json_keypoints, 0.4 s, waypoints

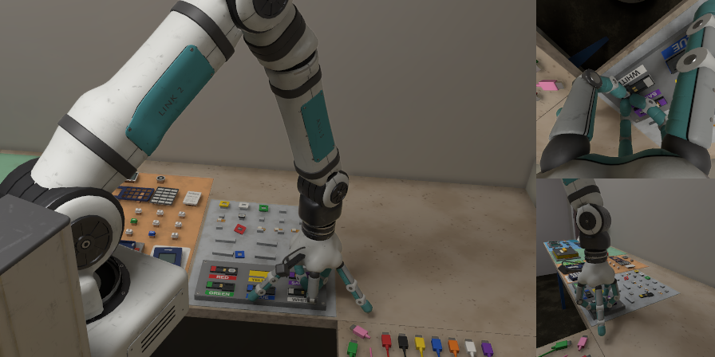R 488 -171 17, 0 0 -100, 93 36 0, 10, tips 0 -12 133, 109 -36 133, 8 11 134, -8 11 133, -105 -34 136. Base. Camera -356 -451 822, 77 35 -53, 44 -90 4
{"arm": {"points": [487.9, -171.3, 136.7, 474.3, -176.7, 16.7, 502.3, -165.8, 16.8], "thumb": [0.0, -12.2, 132.9], "index": [109.3, -35.6, 132.5], "middle": [8.2, 11.0, 133.5], "ring": [-7.9, 10.6, 133.0], "little": [-105.4, -34.1, 135.9]}, "base": [0.0, 0.0, 0.000]}

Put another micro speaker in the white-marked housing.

{"arm": {"points": [487.6, -171.5, 136.4, 471.5, -177.9, 16.3, 504.5, -165.0, 16.4], "thumb": [0.0, -16.0, 132.8], "index": [109.5, -36.0, 132.3], "middle": [9.9, 13.6, 133.4], "ring": [-9.3, 13.8, 132.9], "little": [-105.5, -34.1, 136.3]}, "base": [0.0, -0.1, 0.000]}
